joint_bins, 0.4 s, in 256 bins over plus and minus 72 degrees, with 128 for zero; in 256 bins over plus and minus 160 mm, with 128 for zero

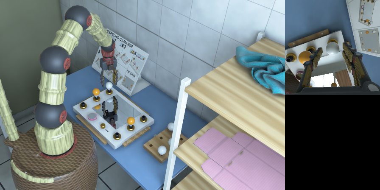R joints -5 24 34 82 0 38 135, 635 55 117, 1 0 -100, 76 -65 0, 64. Torso joints 296. Base. Camera -645 -665 1307, 70 27 -66, 40 -92 5

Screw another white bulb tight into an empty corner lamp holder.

135 121 128 133 128 129 113 124 128 128 128 128
